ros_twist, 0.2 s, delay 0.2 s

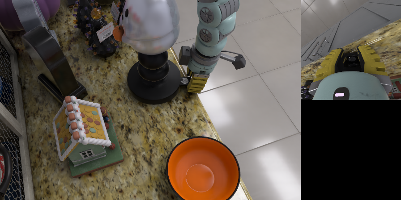R 208 125 16, 7 -16 -99, 92 40 0, 28. Camera 655 244 637, -46 -27 -84, -44 90 -4

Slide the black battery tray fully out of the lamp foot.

twist: {linear: {x: 0.000, y: 0.000, z: 0.000}, angular: {x: -0.02, y: -0.01, z: 0.00}}
gripper: {position: 0.043}
